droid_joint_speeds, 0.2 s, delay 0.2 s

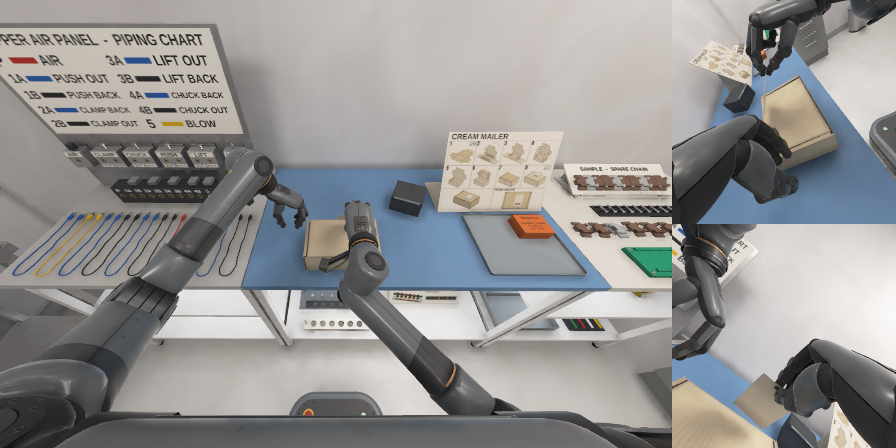R joints 2 14 -42 111 -56 -50 65, 562 -45 1055, 70 -1 -71, 71 2 70, 0, tips 17 41 123, 24 55 124, 6 52 123, -13 42 57. L joints 37 31 -24 90 67 -90 -40, 588 141 997, -8 12 -99, -21 97 14, 25, tips 17 -26 124, 25 -68 124, 6 -68 125, -15 -68 120. Torso joints 764. Base. Head 0 49. Camera 129 0 1516, 66 0 -75, 0 -100 0

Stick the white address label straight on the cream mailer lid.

[0.03, 0.12, -0.01, -0.08, 0.05, 0.19, -0.04, 1.00, 0.001, -0.008, 0.002, 0.000, -0.005, -0.008, 0.000, 0.000, 0.000, -0.001, 0.009, -0.002, 0.00, -0.02, -0.02, 0.02, -0.02, 0.01, 0.03, 0.73, 0.000, 0.000, 0.000, 0.000, 0.000, 0.000, 0.000, 0.000, 0.000, 0.000, 0.000, 0.000, 0.000, 0.000, 0.000, 0.00, 0.00, 0.00]
